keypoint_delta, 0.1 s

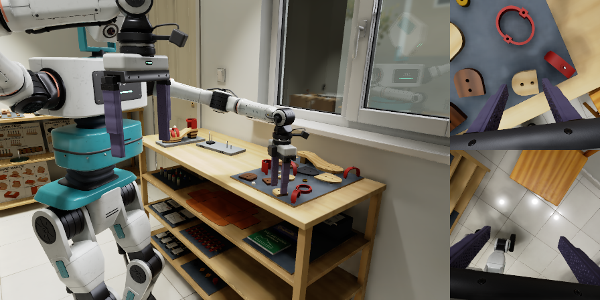R -160 153 582, 0 100 0, -42 0 -91, 128. L 204 436 1031, 0 100 0, 30 0 -95, 65. Base. Camera 472, 0 28 96, 100 -1 0

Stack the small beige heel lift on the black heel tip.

R500500500 L501514501501499500501499500
